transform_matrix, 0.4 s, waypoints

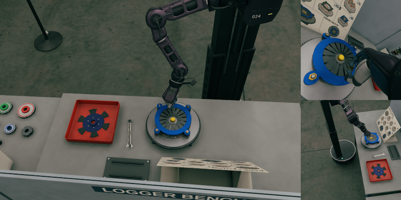R 279 -444 982, 0 0 -100, 73 -68 0, 4, tips 14 25 90, 15 47 92, 6 37 53, -9 36 47, -18 35 43. Base. Camera 1072 -592 2170, -58 3 -81, 16 98 -7
matrix: 0.681 0.732 0.001 0.279 0.732 -0.681 0.000 -0.444 0.001 0.001 -1.000 0.982; gripper: 0.004; thumb: 0.014 0.025 0.090; index: 0.015 0.047 0.092; middle: 0.006 0.037 0.053; ring: -0.009 0.036 0.047; little: -0.018 0.035 0.043
base: 0.000 0.000 0.000

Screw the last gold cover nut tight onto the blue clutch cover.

matrix: 0.682 0.731 -0.001 0.243 0.731 -0.682 -0.001 -0.505 -0.002 0.000 -1.000 0.972; gripper: 0.000; thumb: 0.014 0.028 0.088; index: 0.017 0.040 0.089; ring: -0.009 0.036 0.046; little: -0.018 0.034 0.044
base: 0.000 0.000 0.001
